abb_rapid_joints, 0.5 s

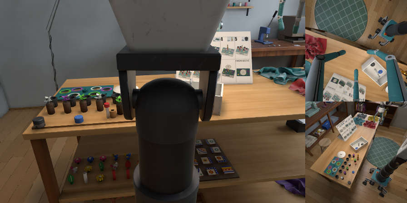R joints 79 80 -69 121 94 -100 -48, 449 -423 337, 0 0 -100, 0 100 0, 83, tips 0 -47 203, 42 24 203, -42 24 203. Torso joints 506. Base. Camera -305 -5 408, 91 6 -41, 6 -100 -2
MoveAbsJ [79.4,79.5,-69.2,121.2,93.5,-100.0,-48.4], vmax, fine, tool0;
g_MoveTo 82.9;
Set_thumb [0.0,-46.8,202.8];
Set_index [41.8,24.4,203.4];
Set_middle [-41.8,24.4,203.4];
Set_torso [505.7];
Set_base [0.0,0.0,0.0];

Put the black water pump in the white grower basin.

MoveAbsJ [79.5,79.7,-69.1,121.4,93.7,-100.1,-48.3], vmax, fine, tool0;
g_MoveTo 62.8;
Set_thumb [0.0,-37.8,199.8];
Set_index [32.9,18.7,199.2];
Set_middle [-32.9,18.7,199.2];
